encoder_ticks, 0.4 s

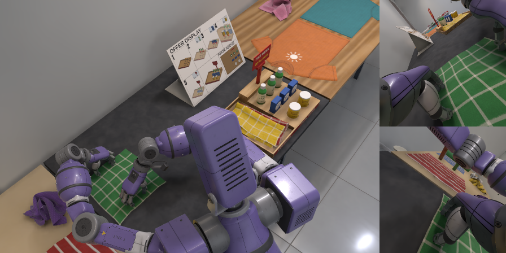R joints 122 -1 -88 79 107 -60 -36, 435 213 15, 0 0 -100, -35 94 0, 51, tips 15 14 125, 21 79 126, 4 81 126, -13 79 122. L joints 108 47 -58 62 103 -81 -60, 627 276 15, 1 -2 -100, -35 94 -2, 53, tips 14 -11 124, 21 -79 125, 4 -79 125, -12 -79 121. Torso joints 273. Base. Camera -279 325 1256, 57 -28 -77, -48 -88 -3
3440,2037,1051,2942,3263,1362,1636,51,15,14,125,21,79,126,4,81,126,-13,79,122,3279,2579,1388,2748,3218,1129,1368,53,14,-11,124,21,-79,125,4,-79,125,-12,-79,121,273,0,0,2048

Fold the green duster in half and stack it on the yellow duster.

3434,2048,1055,2944,3267,1357,1626,38,15,21,125,21,72,126,4,75,126,-13,72,122,3274,2574,1391,2750,3219,1138,1369,35,15,-12,124,21,-71,125,4,-71,125,-12,-72,121,273,0,0,2048
